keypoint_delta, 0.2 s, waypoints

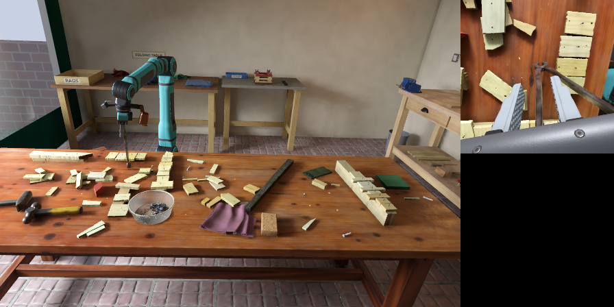R -528 562 1362, -18 98 5, -31 -10 95, 36. Base. Camera 1543, 2 44 90, 100 -4 0

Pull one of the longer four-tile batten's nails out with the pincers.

R501500495494499514508501493 B500500500
